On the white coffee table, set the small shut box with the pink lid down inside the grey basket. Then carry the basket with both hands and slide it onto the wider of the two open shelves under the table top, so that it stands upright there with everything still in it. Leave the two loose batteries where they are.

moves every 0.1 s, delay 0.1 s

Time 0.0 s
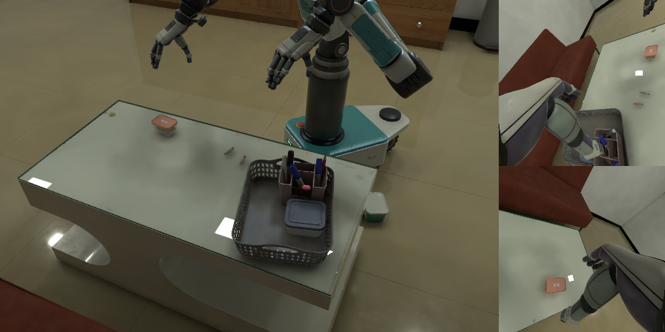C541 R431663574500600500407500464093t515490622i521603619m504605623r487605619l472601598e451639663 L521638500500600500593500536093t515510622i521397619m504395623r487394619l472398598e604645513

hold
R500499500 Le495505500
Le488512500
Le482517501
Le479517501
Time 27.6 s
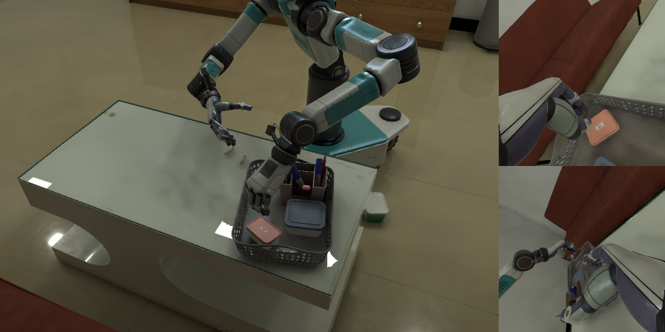C541 R487679508589499454457535417093t515490622i521603619m504605623r487605619l472602598e464689631 L500694444500600500574500567011t515466622i521439622m504439622r487438619l472437608e588624497

L485492508500482500500
L485491509500482500500
L485491509500482500500
L485492509500482500500
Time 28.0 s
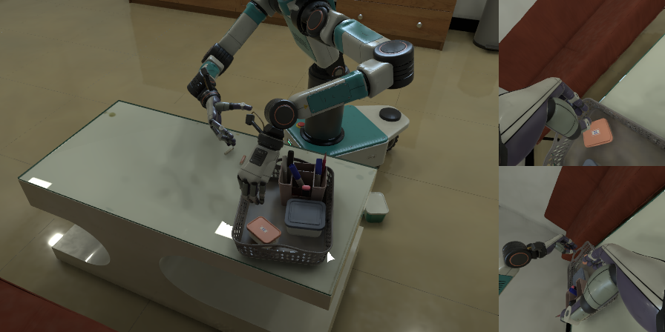C541 R487679508589499454457535417093t515490622i521603619m504605623r487605619l472602598e464689631 L494690448500600500553500585012t515466622i521439622m504439622r487438619l472437608e584631495

L485493509500481500500
L485492509500482500500
L486492508500484500500
L488493507500485500500
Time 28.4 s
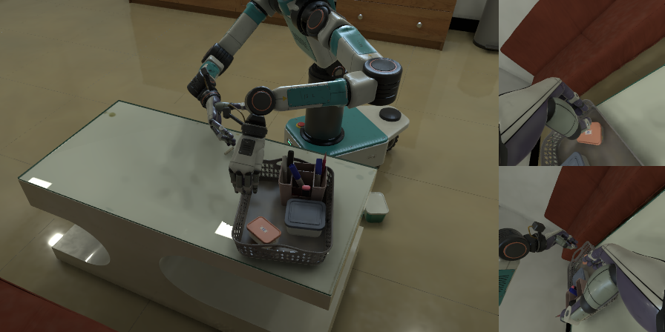C541 R487679508589499454457535417093t515490622i521603619m504605623r487605619l472602598e464689631 L487687451500600500528500596012t515466622i521439622m504439622r487438619l472437608e575642492

L490495506500488500500
L493496505500492500500
L497498503499496500500
hold
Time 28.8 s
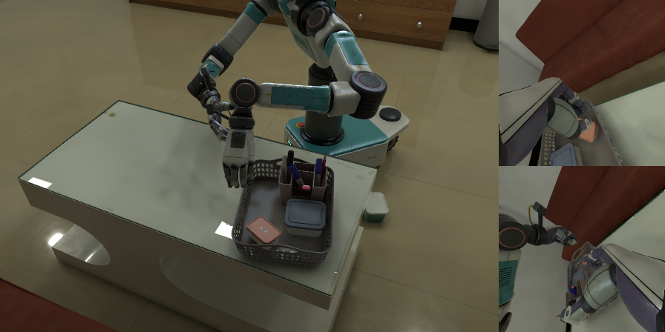C541 R487679508589499454457535417093t515490622i521603619m504605623r487605619l472602598e464689631 L483685454499600500512500599012t515466622i521439622m504439622r487438619l472437608e568648492

hold
L500499500
hold
Le499507501
Le497514502
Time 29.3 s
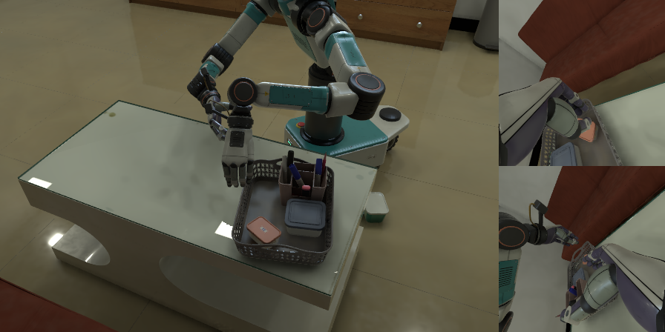C541 R487679508589499454457535417093t515490622i521603619m504605623r487605619l472602598e464689631 L483685454499600499512501599012t515466622i521439622m504439622r487438619l472437608e568649492

Le495518503
Le494521504
Le492524505
Le490526506
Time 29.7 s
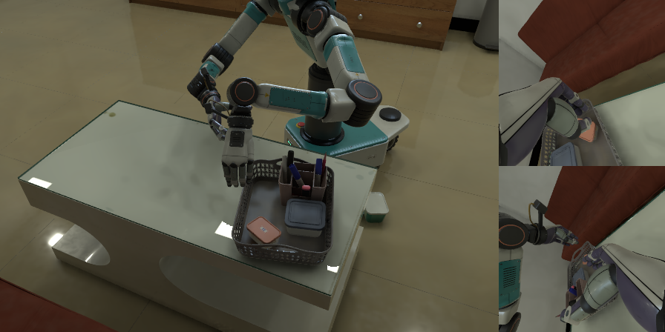C541 R487679508589499454457535417093t515490622i521603619m504605623r487605619l472602598e464689631 L483685454499600500512500599012t515466622i521439622m504439622r487438619l472437608e566658494

Le488527507
Le488526508
hold
hold
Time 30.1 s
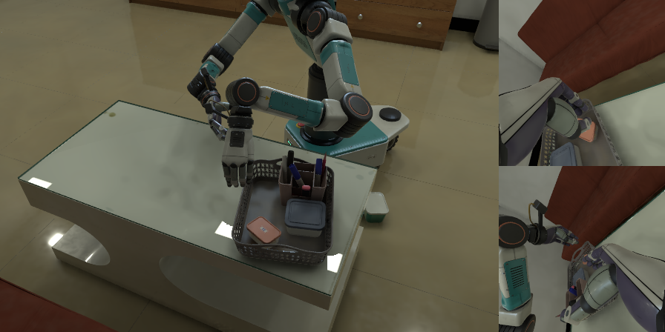C541 R487679508589499454457535417093t515490622i521603619m504605623r487605619l472602598e464689631 L483685454499600500512500599012t515466622i521439622m504439622r487438619l472437608e562668496

hold
hold
Rt501500500i500501500
Rt520507502i501507497m500504499r500501500
Rt548538497i502517492m500515496r499508497l499502499
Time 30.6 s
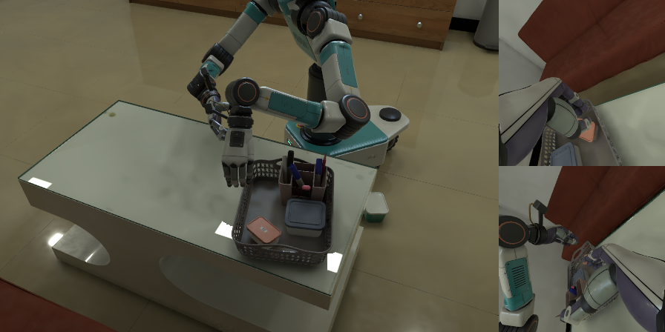C541 R487679508589499454457535417093t520491623i521605618m504606623r487606619l472602598e464689631 L483685454499600499512501599012t515466622i521439622m504439622r487438619l472437608e562667496

Rt558568480i504529481m500526490r497521488l495508494
Rt536588460i504526480m500531484r496529479l492514489
Rt496581455i503517485m501525484r496527477l491515486
Rt477551470m501513490r497517483l494509490
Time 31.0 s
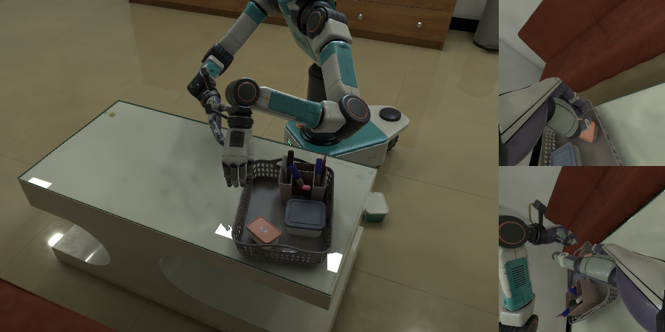C541 R487679508589499454457535417042t578581587i526636598m504639608r484635601l464615588e464689631 L483685454499600499512501599012t515466622i521439622m504439622r487438619l472437608e562667496

Rt478523488i501503497m500509491
Rt489507497i501503496m500507492l498502497
Rr500501499 Lt501500500i500498500
Ri500502497 Lt517493500i501486501m500493502r500498500
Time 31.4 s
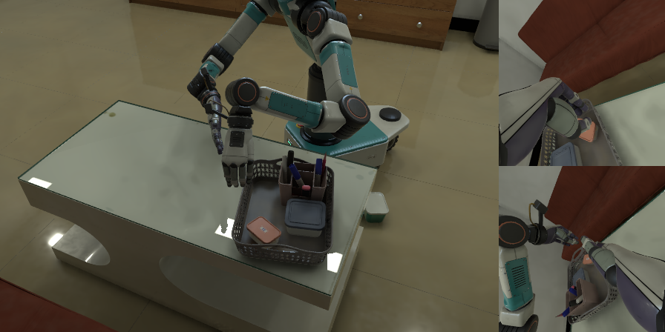C541 R487679508589499454457535417026t556604575i527640593m504649598r482642592l460619582e464689631 L483685454499600499512501599012t515466622i521439622m504439622r487438619l472437608e562667496

Rl500501499 Lt539478492i503455496m499470505r499488502l498494500
Lt547461477i505434479m500443497r497454498l493476497
Ri500501499 Lt533449463i505439470m500430481r496437486l489457486
Lt503449459i503463474m501447476r497441476l488457479
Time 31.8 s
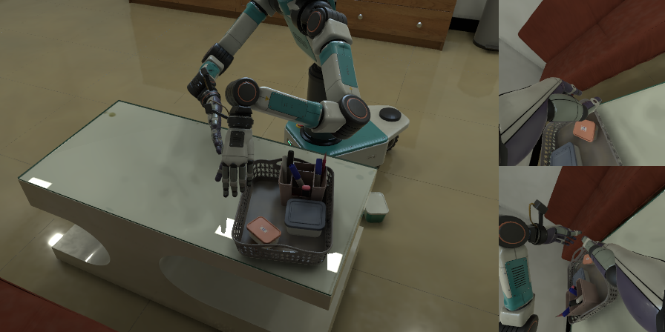C541 R487679508589499454457535417026t555604574i527641592m504650597r482642592l460620581e464689631 L483685454499600499512501599036t566430602i525375607m504384622r484397619l465413605e562667496

Lt490466472i501486486m501472481r498463475l494469480
Lt490484487m501490491l499486487
Lt494494495i500498498m500492492r500493492l502493493
L502499500t497498500r500497497
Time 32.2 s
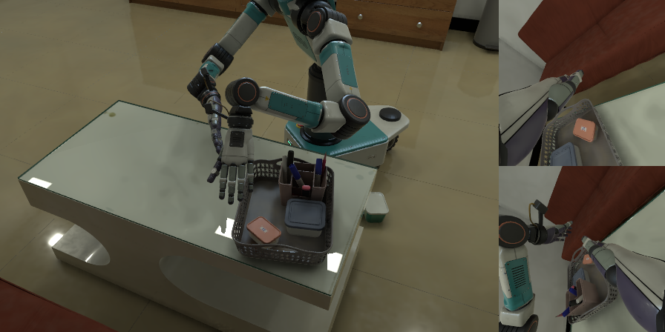C541 R487679508589499454457535417027t555604574i527641591m504650597r482642592l460620581e464689631 L483685454499600499512501599024t558397574i527361593m505355602r482360594l460382584e562667496

L509498501501498504500m500496495l500498497
L516496503501497508500l499498497
L523494504501496511500t501500500i500499499e532506508
L528492505501495514500t501500500r500499499
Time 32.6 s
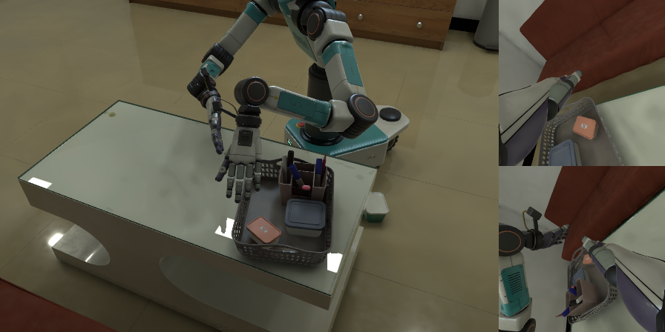C541 R487679508589499454457535417027t555604574i527641591m504650597r482642592l460620581e464689631 L490683455486599501507500600026t556396574i527359592m504351597r483358593l460379581e571668498

L532492506501494516500
L533491506501493516500t499500500
L535492505501493516500t501500500
L535492505501493517500t499500500
